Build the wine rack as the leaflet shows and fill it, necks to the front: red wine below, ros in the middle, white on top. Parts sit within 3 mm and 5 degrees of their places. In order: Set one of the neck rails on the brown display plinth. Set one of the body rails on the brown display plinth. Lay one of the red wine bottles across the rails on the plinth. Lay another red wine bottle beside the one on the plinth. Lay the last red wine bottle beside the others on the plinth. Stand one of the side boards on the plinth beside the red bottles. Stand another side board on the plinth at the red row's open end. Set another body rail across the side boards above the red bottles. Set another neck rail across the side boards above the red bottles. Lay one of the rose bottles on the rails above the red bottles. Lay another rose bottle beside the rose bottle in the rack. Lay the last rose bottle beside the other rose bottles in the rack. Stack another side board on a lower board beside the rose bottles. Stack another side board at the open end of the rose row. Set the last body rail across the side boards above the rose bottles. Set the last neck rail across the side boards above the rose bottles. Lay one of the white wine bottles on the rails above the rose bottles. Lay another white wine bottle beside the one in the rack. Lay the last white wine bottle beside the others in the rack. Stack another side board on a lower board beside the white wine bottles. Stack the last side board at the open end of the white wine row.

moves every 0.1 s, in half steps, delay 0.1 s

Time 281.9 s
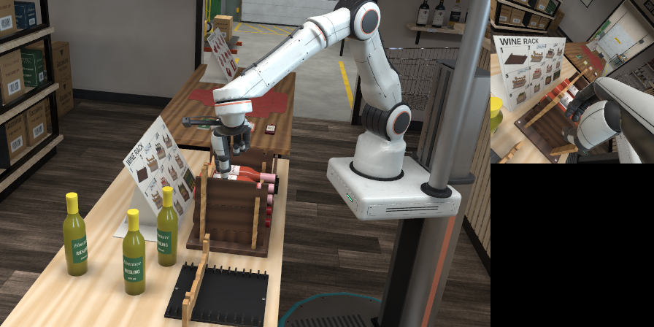C523 R494650580508599507483494598020t521545676i533587678m509587678r486557594l470555584e575543598

R492532437497448501500
R489536438497448501500
R484540435495448502500
R480544433494448503500
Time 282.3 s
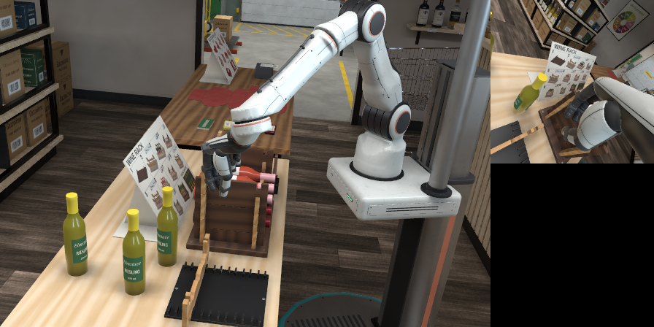C523 R492658565506599510445495584020t521545676i533587678m509587678r486557594l470555584e578543593

R478546434493446505500
R474546437493448505500
R471546438493448505500
R473548439491448504500
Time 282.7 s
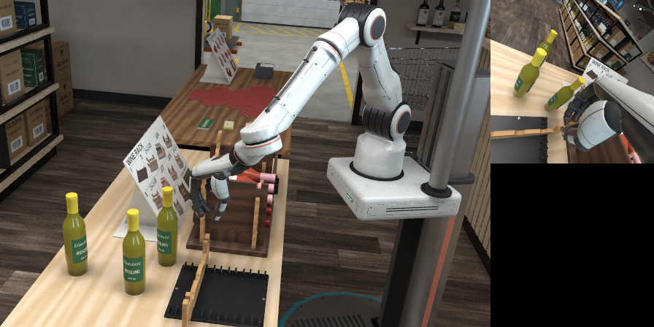C523 R486669550501600508416496555020t521545676i533587678m509587678r486557594l470555584e578545589

R476556442491448504500
R479562446491450504500
R490570459490462502500
R498570474492474503500
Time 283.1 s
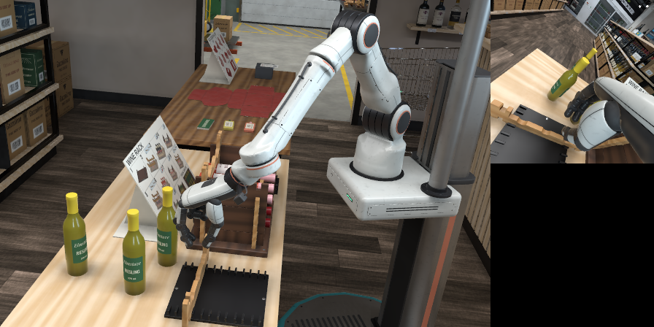C523 R481683536497600504402497519020t521545676i533587678m509588678r486557594l470555584e574549586

R499558488494486503500
R498538499
R500518504
R500504504
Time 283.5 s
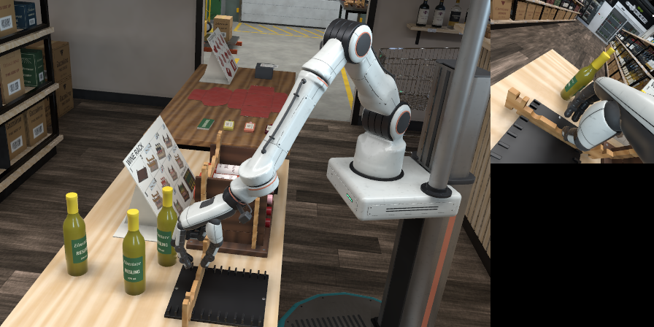C523 R481694533497600501401496510020t521545676i533587678m509587678r486557594l470555584e569555582

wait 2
R501498503
hold
R504508502
R504528500
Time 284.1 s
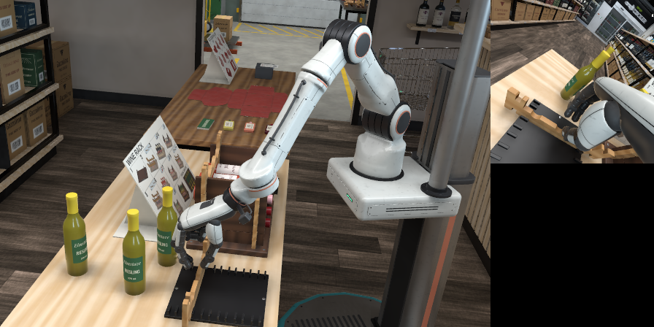C523 R481694534496600501401496510020t521545676i533587678m509587678r486557594l470555584e569555582

R507540499
R507540499
R504532500
R504528502
